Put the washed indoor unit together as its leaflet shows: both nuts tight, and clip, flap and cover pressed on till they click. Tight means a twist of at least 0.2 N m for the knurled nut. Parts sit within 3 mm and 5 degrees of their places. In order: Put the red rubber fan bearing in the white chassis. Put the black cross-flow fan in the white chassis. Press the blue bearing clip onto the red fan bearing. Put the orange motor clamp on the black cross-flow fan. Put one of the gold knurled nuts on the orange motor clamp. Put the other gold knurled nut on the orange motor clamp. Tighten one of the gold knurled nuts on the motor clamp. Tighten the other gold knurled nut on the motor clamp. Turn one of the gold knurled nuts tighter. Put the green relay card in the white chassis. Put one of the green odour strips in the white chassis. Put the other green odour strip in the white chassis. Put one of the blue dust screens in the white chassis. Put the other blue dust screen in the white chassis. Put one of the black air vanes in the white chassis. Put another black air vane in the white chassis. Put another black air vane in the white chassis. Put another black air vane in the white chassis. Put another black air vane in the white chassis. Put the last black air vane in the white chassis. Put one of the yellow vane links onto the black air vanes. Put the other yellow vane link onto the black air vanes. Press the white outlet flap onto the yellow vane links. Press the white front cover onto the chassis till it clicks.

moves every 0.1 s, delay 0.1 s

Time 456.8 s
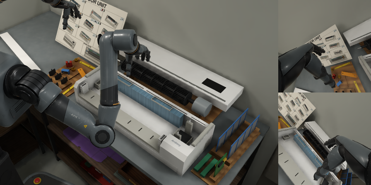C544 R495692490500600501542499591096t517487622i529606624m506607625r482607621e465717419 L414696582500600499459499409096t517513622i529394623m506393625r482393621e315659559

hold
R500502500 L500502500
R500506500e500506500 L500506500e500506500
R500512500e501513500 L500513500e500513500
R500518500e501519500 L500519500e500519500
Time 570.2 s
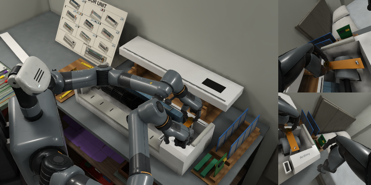C544 R537737424501600505599500483038t516509623i527583625m506544574r487540566e494708337 L558754469502600500403502524010t516474623i525439625m506455563r486457557e457730516

hold
Lt504482495i499516494
Lt501494499i499506499
Lt500501500i500499500
Lt500501500i500499500
Lt500502500i500498500
Lt500502500i500498500
Lt501505500i501493500m500500502r500501501
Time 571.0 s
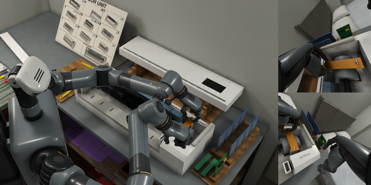C544 R537737424501600505599500483038t516509623i527583625m506544574r487540566e494708337 L559754469502600500403502524014t516476623i525437625m506455563r486457557e457730516

Lt501506500i501492500m500501506r500501505
Lt501503500m500502507r500503506
Lt501500500m500501507r500502507
Lt500498500m500500506r500501505
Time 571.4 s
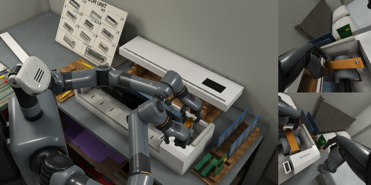C544 R537737424501600505599500483038t516509623i527583625m506544574r487540566e494708337 L559754469502600500403502524022t517481623i526429625m506456568r487459561e457730516

Li500499500
Lr500500502
Lm500500501r500500501
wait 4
L500498500
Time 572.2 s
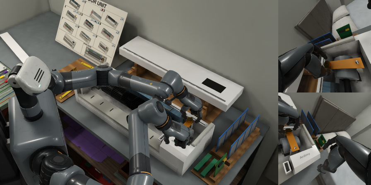C544 R537737424501600505599500483038t516509623i527583625m506544574r487540566e494708337 L559754469502600500403502524021t517479623i526428625m506457574r487460566e457730516

L500487500
L499474501500499500500
L494463505500496500500
L488461512500494500500e496483511
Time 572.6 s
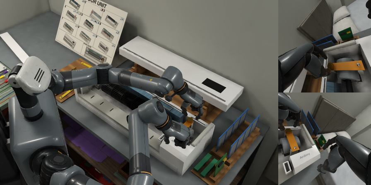C544 R537737424501600505599500483038t516509623i527583625m506544574r487540566e494708337 L558747469502600500403502523021t517479623i526428625m506457574r487460566e458727515

L478475525500494500500
L468493536500493500500
L464503541500493500500
L464504541500493501500
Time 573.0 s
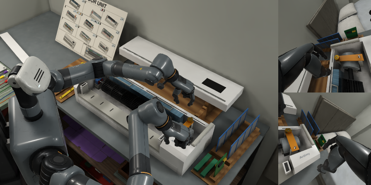C544 R537737424501600505599500483038t516509623i527583625m506544574r487540566e494708337 L548738481503600500401503512021t517479623i526428625m506457574r487460566e452725525

L464504540500493501500
L464504540500493501500
L464505540500493501500e460502525
L464505541500493501500
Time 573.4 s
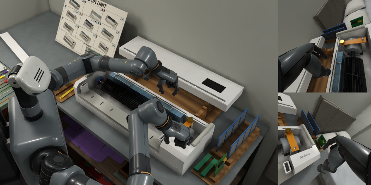C544 R537737424501600505599500483038t516509623i527583625m506544574r487540566e494708337 L532739499503600501400503502021t517479623i526428625m506457574r487460566e436729538

L464505540500493501500
L463504539500492501500
L462504539500492500500
L461504538500493500500
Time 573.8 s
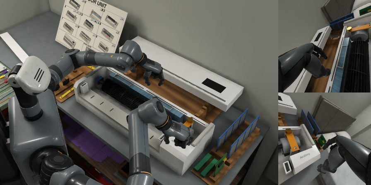C544 R537737424501600505599500483038t516509623i527583625m506544574r487540566e494708337 L516741516503600501401503490021t517479623i526428625m506457574r487460566e417729547

L461504538500493501500
L460505537500493501500
L460505535500493501500
L459504534501493501500
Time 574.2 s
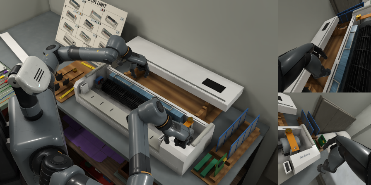C544 R537737424501600505599500483038t516509623i527583625m506544574r487540566e494708337 L499743533503600501402504479021t517479623i526428625m506457574r487460566e393725551

L458504533500493501500
L458504533500492501500
L457504533500492501500
L456504532500493501500
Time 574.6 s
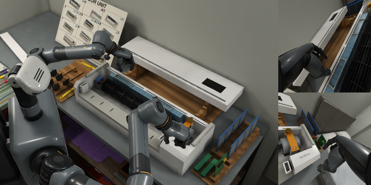C544 R537737424501600505599500483038t516509623i527583625m506544574r487540566e494708337 L481744548503600502405504468021t517479623i526428625m506457574r487460566e374728547

L455505531500493501500
L454505530500492501500
L454504529501492501500
L453504528501492501500
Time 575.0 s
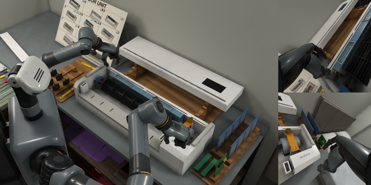C544 R537737424501600505599500483038t516509623i527583625m506544574r487540566e494708337 L461746561503600502409504458021t517479623i526428625m506457574r487460566e360740539

L453504528500492501500
L452505527500493500500
L452505527500493500500
L452505527500492501500
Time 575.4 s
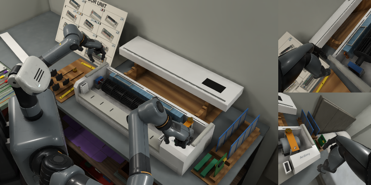C544 R537737424501600505599500483038t516509623i527583625m506544574r487540566e494707337 L440747573503600503414504448021t517479623i526428625m506457574r487460566e351748529

L453504527500492501500
L453504527500493501500
L453504526500493500500
L454507525500492500500
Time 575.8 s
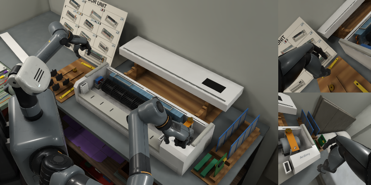C544 R537737424501600505599500483038t516509623i527583625m506544574r487540566e494708337 L419749585502600503421504439021t517479623i526428625m506457574r487460566e345752521

L459518522500492501500
L467530518500493501500
R500500500 L481542512500494500500
L493549505500495500500
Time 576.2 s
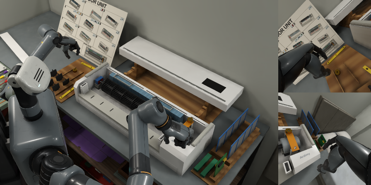C544 R537737424501600505599500483038t516509623i527583625m506544574r487540566e494708337 L403758594502600503428504431021t517479623i526428625m506457574r487460566e342755514

L499544500500496500500
L501534499501497500500
L501520500
L500508500
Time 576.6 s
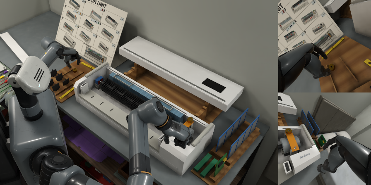C544 R537737424501600505599500483038t516509623i527583625m506544574r487540566e494707337 L402776594502600504432504427021t517479623i526428625m506457574r487460566e342762505

hold
hold
hold
L500504500500501500500
L500509501
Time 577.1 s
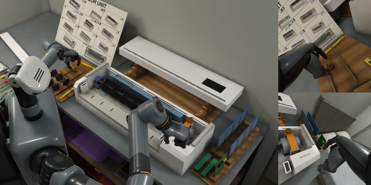C544 R537737424501600505599500483038t516509623i527583625m506544574r487540566e494707337 L402777594502600504432504427021t517479623i526428625m506457574r487460566e342762504

L500512501
L500511500
L500510500
L500509500
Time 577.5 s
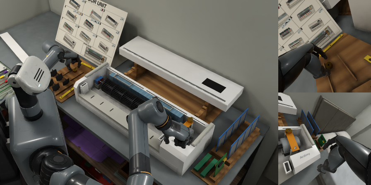C544 R537737424501600505599500483038t516509623i527583625m506544574r487540566e494707337 L402781594502600504431504428021t517479623i526428625m506457574r487460566e342763503

L500506500
L500504500
hold
hold
